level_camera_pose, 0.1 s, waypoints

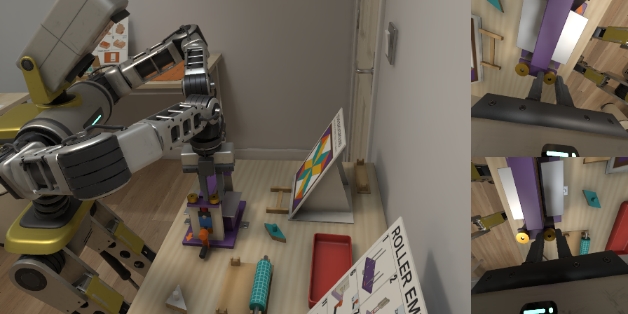R -94 512 746, 0 100 0, 100 0 -6, 24. L -118 513 894, 0 100 0, -100 0 6, 24. Base. Camera 1456, -4 49 87, 100 8 0
R477628437500600500600500494024 L470628474500600500400500506024 B500500500

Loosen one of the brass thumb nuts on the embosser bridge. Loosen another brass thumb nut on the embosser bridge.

R477628437500600500597500522000 L471628473500600500403500477000 B499500500
